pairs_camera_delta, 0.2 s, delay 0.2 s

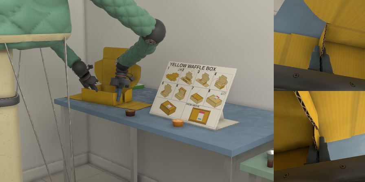R -112 47 2239, -16 99 -2, 78 11 -62, 2. L -256 -1 2457, 41 66 63, 77 12 -63, 2. Base. Camera 509, -1 -98 -19

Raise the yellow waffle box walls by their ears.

R: position x=-2 y=+2 z=+2 rotation rx=+0.4 ry=+0.6 rz=-0.2 grip=+40 | L: position x=-2 y=+7 z=+0 rotation rx=+3.0 ry=+0.5 rz=-2.4 grip=-2 | base forward=+0 left=+0 turn_left=+0.0
